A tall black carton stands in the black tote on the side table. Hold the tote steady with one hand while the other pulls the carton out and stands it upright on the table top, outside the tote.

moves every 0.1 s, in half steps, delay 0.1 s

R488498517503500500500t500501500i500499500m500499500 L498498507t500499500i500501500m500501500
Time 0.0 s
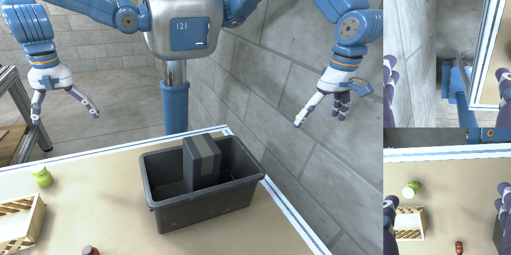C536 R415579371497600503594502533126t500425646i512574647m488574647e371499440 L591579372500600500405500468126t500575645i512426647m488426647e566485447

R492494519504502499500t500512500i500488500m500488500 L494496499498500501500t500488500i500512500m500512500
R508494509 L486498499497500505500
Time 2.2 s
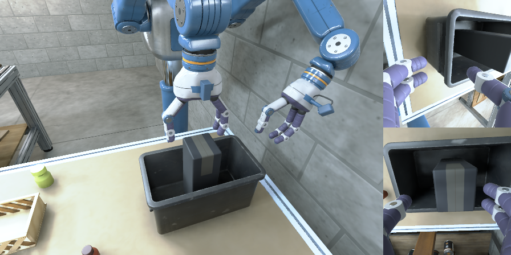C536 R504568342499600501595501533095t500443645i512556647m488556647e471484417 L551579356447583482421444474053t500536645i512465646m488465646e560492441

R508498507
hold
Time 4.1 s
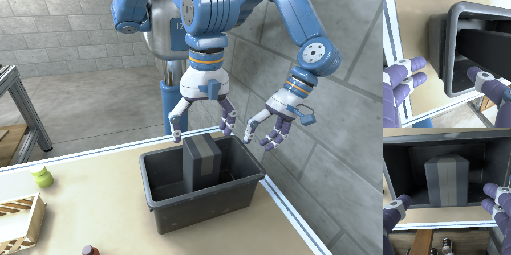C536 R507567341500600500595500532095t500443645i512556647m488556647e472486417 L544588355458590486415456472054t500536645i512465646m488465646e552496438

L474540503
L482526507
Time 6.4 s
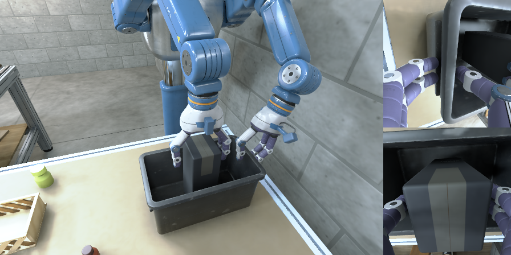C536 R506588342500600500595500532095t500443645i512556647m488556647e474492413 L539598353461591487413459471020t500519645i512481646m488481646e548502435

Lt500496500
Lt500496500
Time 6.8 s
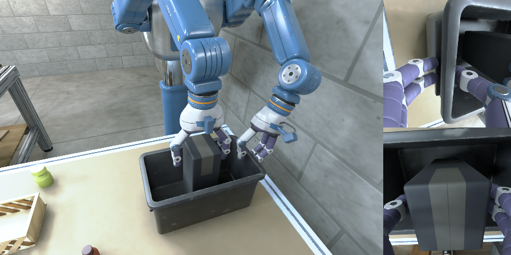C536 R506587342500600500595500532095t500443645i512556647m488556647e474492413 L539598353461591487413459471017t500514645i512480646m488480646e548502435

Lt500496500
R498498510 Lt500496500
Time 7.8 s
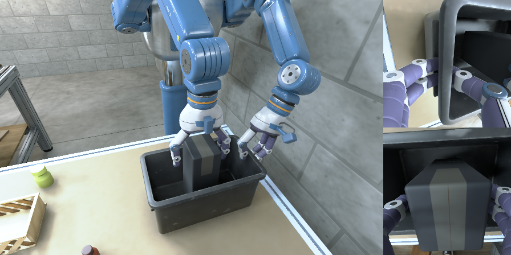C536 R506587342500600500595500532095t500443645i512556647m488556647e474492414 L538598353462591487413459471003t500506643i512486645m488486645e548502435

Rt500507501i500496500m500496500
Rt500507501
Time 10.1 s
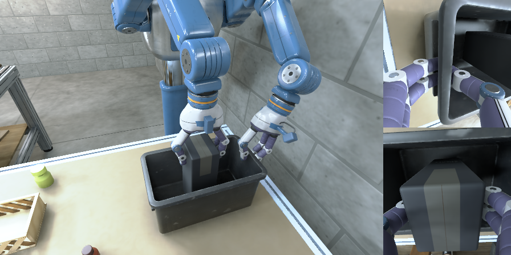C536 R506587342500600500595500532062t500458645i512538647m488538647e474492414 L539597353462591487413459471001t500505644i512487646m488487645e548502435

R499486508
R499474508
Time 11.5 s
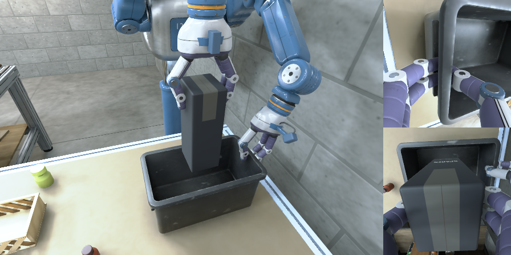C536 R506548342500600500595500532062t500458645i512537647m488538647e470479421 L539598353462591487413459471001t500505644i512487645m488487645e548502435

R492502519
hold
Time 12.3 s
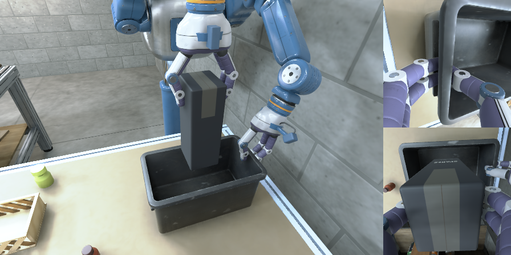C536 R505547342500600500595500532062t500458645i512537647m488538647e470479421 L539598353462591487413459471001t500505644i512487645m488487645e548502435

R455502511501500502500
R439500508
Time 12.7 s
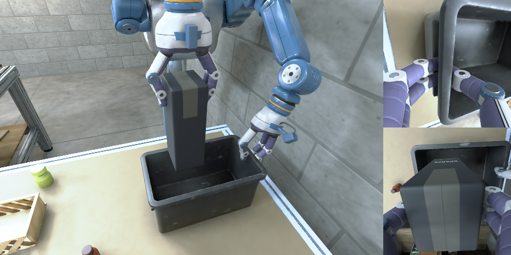C536 R495546341500600500595500532062t500458645i512537647m488538647e465475422 L539598353462591487413459471001t500505644i512487645m488487645e548502435

R412496502
R408496500
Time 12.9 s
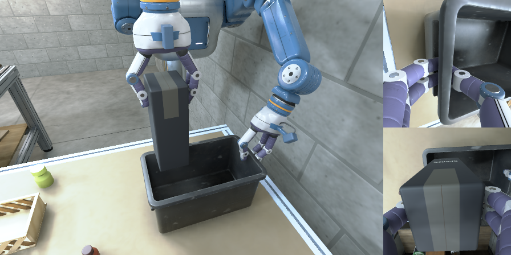C536 R486547341500600500595500532062t500458645i512537647m488537647e459473422 L539598353462591487413459471001t500505644i512487645m488487645e548502435

R408494500
R408498500
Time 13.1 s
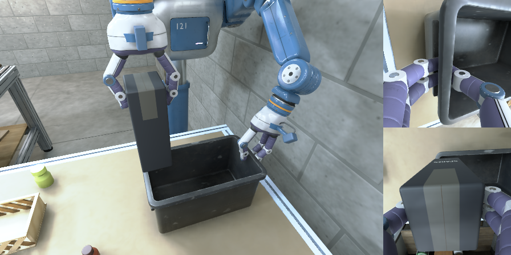C536 R476547340501600500595499532062t500458645i512537647m488537647e452471422 L538598353462591487413459471001t500505644i512487645m488487645e548502435

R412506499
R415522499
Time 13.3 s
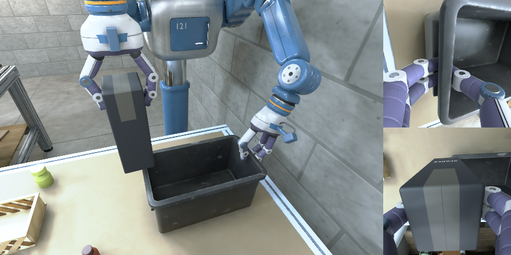C536 R466548340501600500595499532062t500458645i512537647m488537647e445469422 L538598353462591487413459471001t500505644i512487645m488487645e548502435

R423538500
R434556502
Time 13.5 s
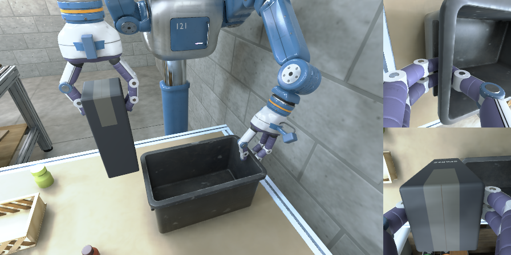C536 R457551339501600500595499532062t500458645i512537647m488537647e438470421 L538598353462591487413459471001t500505644i512487645m488487645e548502435

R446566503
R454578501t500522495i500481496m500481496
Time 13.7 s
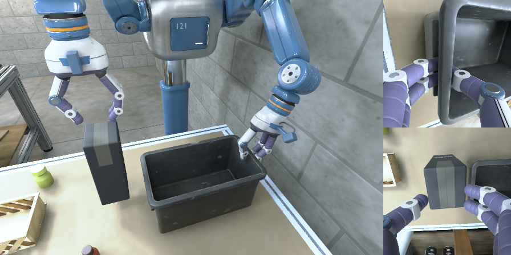C536 R451558339501600500595499532034t500473643i512524645m488524645e433471419 L538597353462591487413459471001t500505644i512487645m488487645e548502435

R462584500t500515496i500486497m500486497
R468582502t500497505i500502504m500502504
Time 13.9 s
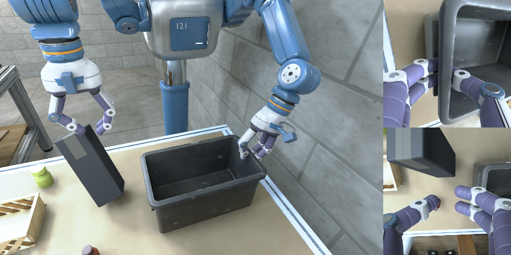C536 R447567338501600500595499532015t500483641i512516643m488516643e429474417 L538597353462591487413459471001t500505644i512487645m488487645e548502435

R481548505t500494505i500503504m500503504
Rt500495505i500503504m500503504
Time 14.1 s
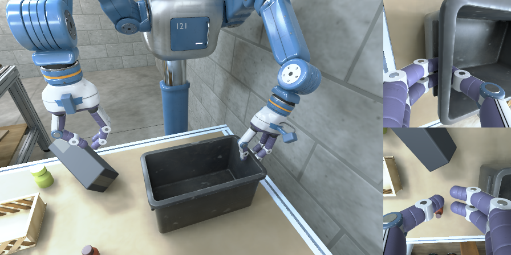C536 R444575338501600500595499532012t500485642i512514644m488514644e427478414 L538598353462591487413459471001t500505644i512487645m488487645e548502435

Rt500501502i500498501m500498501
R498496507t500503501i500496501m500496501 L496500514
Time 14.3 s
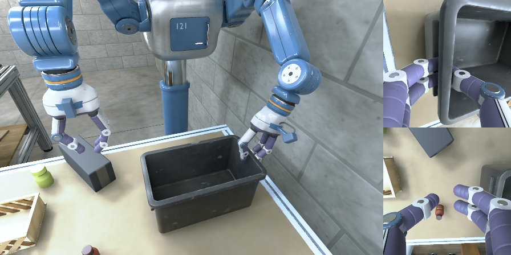C536 R444576338500600500595500532018t500481645i512516646m488516646e427478414 L538598353462591487413459471001t500505644i512487645m488487645e548502435

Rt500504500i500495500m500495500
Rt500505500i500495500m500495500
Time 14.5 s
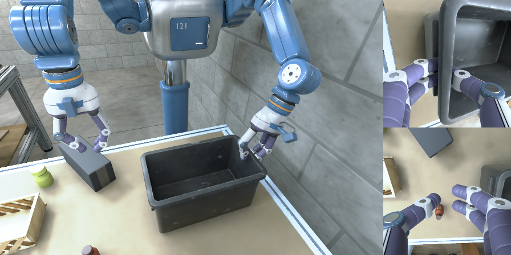C536 R444576338500600500595500532014t500483646i512514647m488514647e427478414 L539597353462591487413459471001t500505644i512487646m488487645e548502435

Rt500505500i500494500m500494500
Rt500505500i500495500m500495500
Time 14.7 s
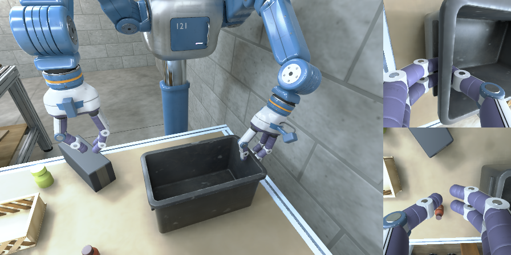C536 R444576338500600500595500532008t500486645i512511647m488511647e427478414 L539597353462591487413459471001t500505644i512487646m488487645e548502435

Rt500503500i500498500m500498500
R492502512500498500500t500487500i500515500m500515500
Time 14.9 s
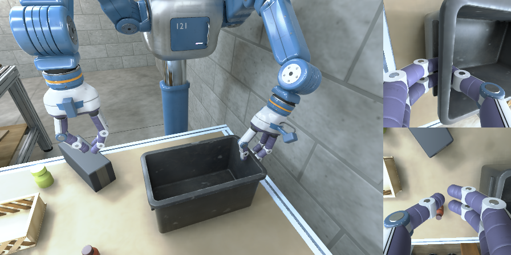C536 R444576338500600500595500532002t500489646i512508647m488508647e427478414 L539597353462591487413459471001t500505644i512487646m488487645e548502435

R482508519501494502500t500478500i500526500m500526500
R470516532505488503500t500464500i500533501m500533501
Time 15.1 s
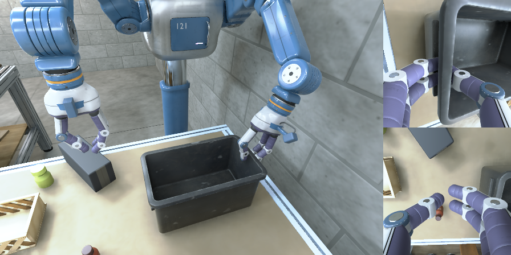C536 R444576339500600500594500534013t500484646i512514647m488514647e426478414 L539597353462591487413459471001t500505644i512487646m488487645e548502435

R457524548507484505500t500467501i500536500m500536500
R445530560508478507500t500473499i500527499m500527499
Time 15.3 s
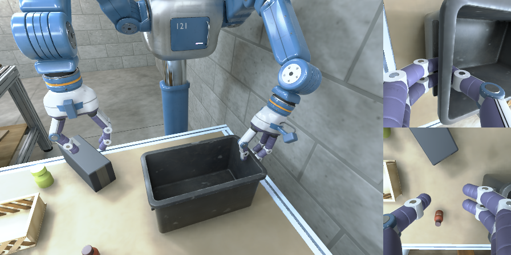C536 R440579342499600502592500539053t500463646i512534648m488534648e424478414 L539597353462591487413459471001t500505644i512487646m488487645e548502435

R434536568509474508500t500485499
R429540575509472508500
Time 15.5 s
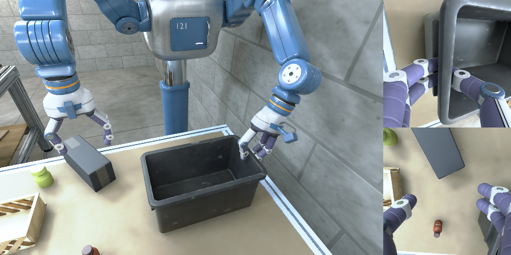C536 R435583349497600505588501547087t500447646i512551647m488551647e418478416 L539597353462591487413459471001t500505644i512487646m488487645e548502435

R426542578512470508500
R426540578512472508500
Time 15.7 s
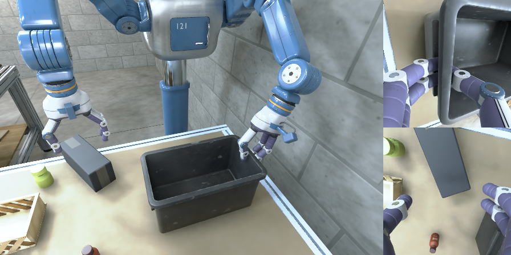C536 R428587356494600507582501557094t500443646i512555647m488555647e410479418 L539597353462591487413459471001t500505644i512487646m488487645e548502435

R429538575512474508500i500501500m500501500
R437534569510476510500
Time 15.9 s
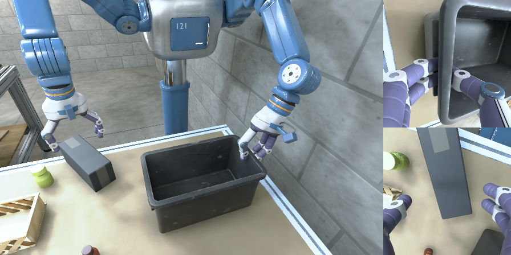C536 R421592364491599510575501566095t500443646i512555647m488555647e401482421 L538597353462591487413459471001t500505644i512487646m488487645e548502435

R447526558509480508500
R460516545508486507500
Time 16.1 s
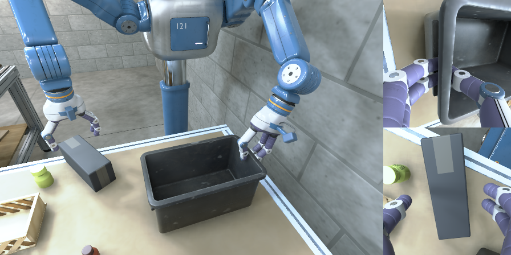C536 R415596370487598512569500572096t500443646i512556647m488556647e393487423 L538597353462591487413459471001t500505644i512487646m488487645e548502435

R472506533
R484502521504498502500
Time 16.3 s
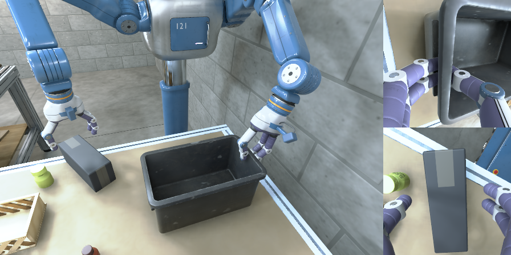C536 R412598373485598513565500576096t500443646i512556647m488556647e387490425 L538597353462591487413459471001t500505644i512487646m488487645e548502435

R490498516
R492496512501500502500
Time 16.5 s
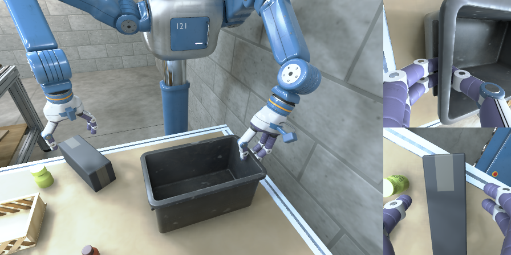C536 R412598374485598514565499576096t500443646i512556647m488556647e386491426 L538597353462591487413459471001t500505644i512487646m488487645e548502435

hold
hold
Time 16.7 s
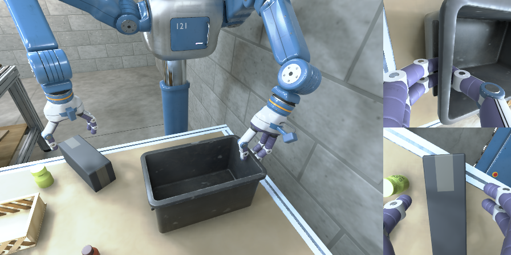C536 R412598374484598514565500576096t500443646i512556647m488556647e386491426 L539597353462591487413459471001t500505644i512487646m488487645e548502435

R489506514
R484524518
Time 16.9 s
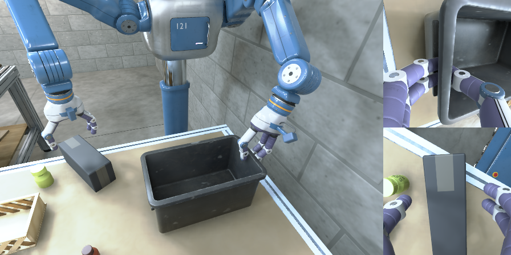C536 R412598374484598514565500576096t500443646i512556647m488556647e386491426 L539597353462591487413459471001t500505644i512487646m488487645e548502435

R479542519499500498500
R476556522
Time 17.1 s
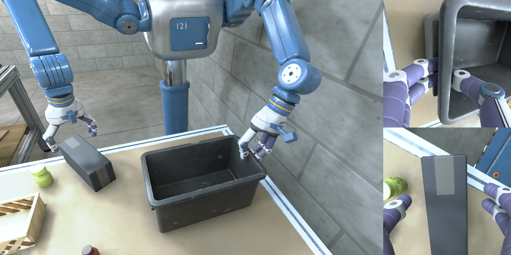C536 R411602374484598513565500576096t500443646i512556647m488556647e385493425 L539597353462591487413459471001t500505644i512487646m488487645e548502435

R479558522
R482552519
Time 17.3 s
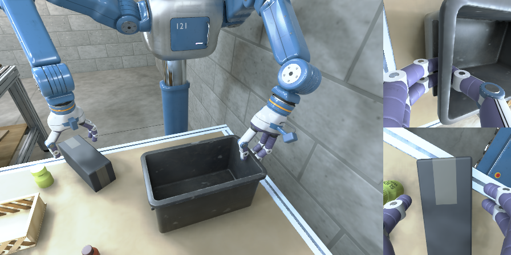C536 R409609375485598513565500576096t500443646i512556647m488556647e384496424 L539597353462591487413459471001t500505644i512487646m488487645e548502435

R485538517 Lt500492496i500506498
R489520514
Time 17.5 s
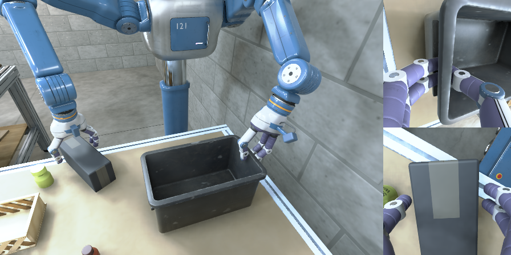C536 R408615376485598513565500576096t500443646i512556647m488556647e385499422 L539597353462591487413459471001t500505644i512487646m488487645e548502435

R491506515
R491500515
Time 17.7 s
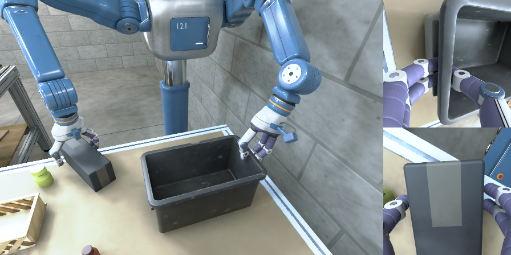C536 R408617376485598513565500576096t500443646i512556647m488556647e386500420 L539597353462591487413459471001t500505644i512487646m488487645e548502435

hold
hold
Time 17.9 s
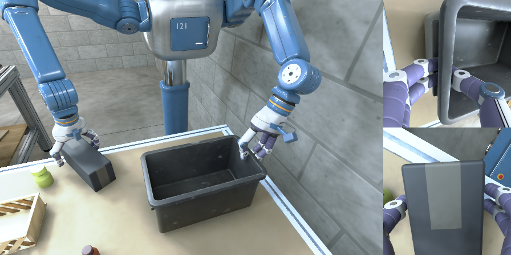C536 R408618376485598513565500576096t500443646i512556647m488556647e386500420 L539597353462591487413459471001t500505644i512487646m488487645e548502435

Rt500502500i500499500m500499500
Rt500506500i500495500m500495500
hold
Rt500504500i500495500m500495500
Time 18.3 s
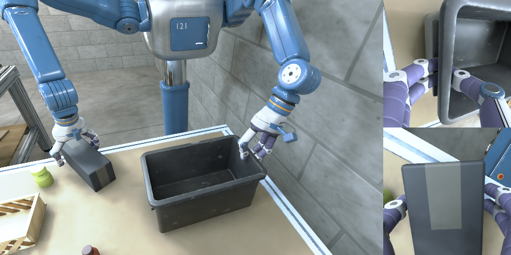C536 R408618376485598513565500576093t500445646i512555647m488555647e386500420 L539597353462591487413459471001t500505644i512487646m488487645e548502435

Ri500495500m500495500
R492494512t500501500i500495500m500495500
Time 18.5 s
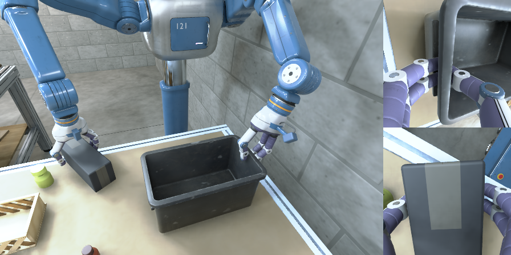C536 R408618376485598513565500576085t500448646i512551647m488551647e386500420 L539597353462591487413459471001t500505644i512487646m488487645e548502435

Rt500497500i500495500m500495500
Ri500495500m500495500
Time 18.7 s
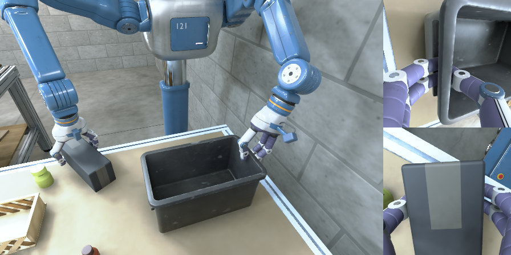C536 R408618376485598513565500576082t500448646i512548647m488548647e386500420 L539597353462591487413459471001t500505644i512487646m488487645e548502435

Ri500495500m500495500
Ri500495500m500495500
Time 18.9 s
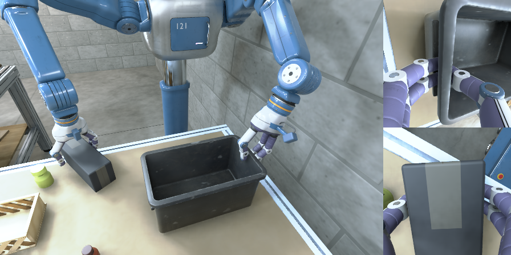C536 R408618376485598513565500576082t500446646i512545647m488545647e386500420 L539597353462591487413459471001t500505644i512487646m488487645e548502435

Ri500495500m500495500
Ri500495500m500495500
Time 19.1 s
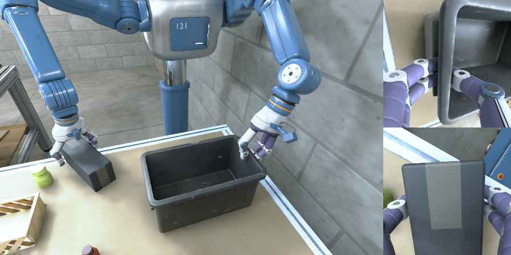C536 R408618376485598513565500576079t500445646i512542647m488542647e386500420 L539597353462591487413459471001t500505644i512487646m488487645e548502435

Ri500495500m500495500
Rt500507500i500499500m500498500
Rt500511500i500496500m500496500
